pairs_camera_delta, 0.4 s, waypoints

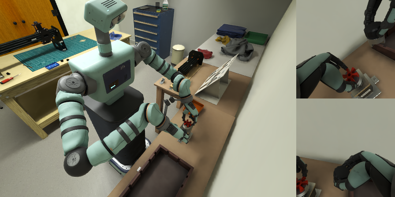R 154 161 622, 47 35 81, 60 55 -58, 34, tips 13 14 104, 18 62 105, 3 61 105. L 214 125 731, -12 82 56, -77 -43 46, 23, tips 13 -14 104, 13 -63 105, 5 -38 53. Base. Camera 1577, -1 -72 -69

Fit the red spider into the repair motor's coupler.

R: position x=+0 y=+0 z=+0 rotation rx=+0.0 ry=+0.0 rz=+0.0 grip=-15 thumb thumb_x=+2 thumb_y=+19 thumb_z=-4 index index_x=-1 index_y=-11 index_z=-3 middle middle_x=+0 middle_y=-7 middle_z=-2 | L: position x=+0 y=+5 z=+5 rotation rx=+0.1 ry=-0.1 rz=+0.0 grip=-15 thumb thumb_x=+4 thumb_y=-33 thumb_z=-11 index index_x=+4 index_y=+32 index_z=-12 middle middle_x=+0 middle_y=+0 middle_z=+0 | base forward=+0 left=+0 turn_left=+0.0
